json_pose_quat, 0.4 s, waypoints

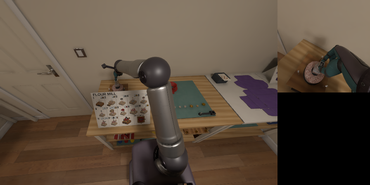R 647 300 226, 0 26 -97, 100 5 1, 6, tips 15 30 124, 16 58 125, 6 45 62, -10 43 56, -22 42 51. Base. Camera 18 149 758, 65 -5 -76, -8 -100 0
{"arm": {"position": [0.647, 0.300, 0.226], "rotation": [0.092, -0.684, -0.718, -0.095], "gripper": 0.006, "thumb": [0.015, 0.030, 0.124], "index": [0.016, 0.058, 0.125], "middle": [0.006, 0.045, 0.062], "ring": [-0.010, 0.043, 0.056], "little": [-0.022, 0.042, 0.051]}, "base": [0.000, 0.000, 0.000]}

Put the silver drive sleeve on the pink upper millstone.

{"arm": {"position": [0.650, 0.300, 0.225], "rotation": [0.093, -0.673, -0.728, -0.092], "gripper": 0.000, "thumb": [0.018, 0.051, 0.117], "index": [0.018, 0.045, 0.121], "middle": [0.006, 0.045, 0.064], "ring": [-0.010, 0.042, 0.056]}, "base": [0.000, -0.001, 0.000]}
